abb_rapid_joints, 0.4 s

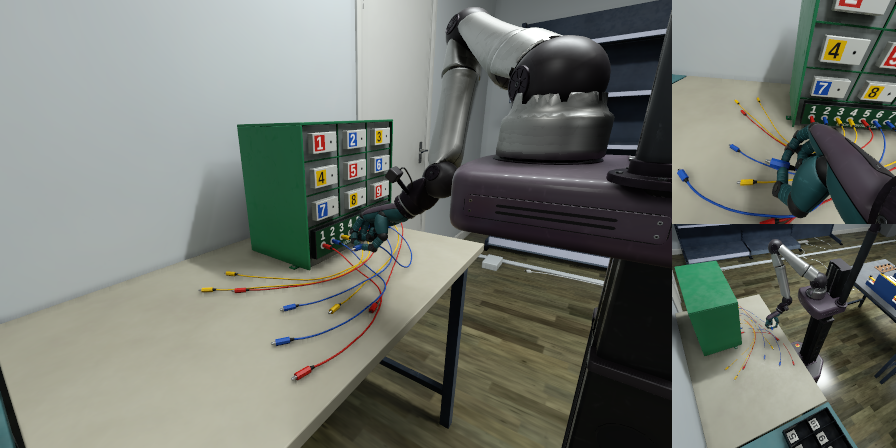R joints 49 67 24 138 -24 -52 2, 391 16 131, 18 48 -86, 96 -29 4, 2, tips 18 34 106, 19 57 108, 6 45 63, -11 43 57, -22 42 51. Torso joints 864. Base. Camera -9 576 418, 61 -73 -31, -77 -63 -3
MoveAbsJ [49.2,67.2,24.1,137.9,-24.3,-52.1,2.2], vmax, fine, tool0;
g_MoveTo 1.7;
Set_thumb [17.9,34.2,106.1];
Set_index [19.2,56.5,108.2];
Set_middle [6.5,45.3,63.4];
Set_ring [-10.6,42.7,56.7];
Set_little [-21.8,41.9,51.5];
Set_torso [864.1];
Set_base [0.0,0.0,0.0];

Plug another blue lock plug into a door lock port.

MoveAbsJ [46.4,57.9,34.1,139.6,11.9,-61.0,8.9], vmax, fine, tool0;
g_MoveTo 0.0;
Set_thumb [18.9,43.2,102.1];
Set_index [21.0,46.3,102.2];
Set_middle [6.5,44.6,62.8];
Set_ring [-10.7,42.9,56.4];
Set_little [-21.2,41.0,51.3];
Set_torso [865.9];
Set_base [0.0,-0.1,0.0];
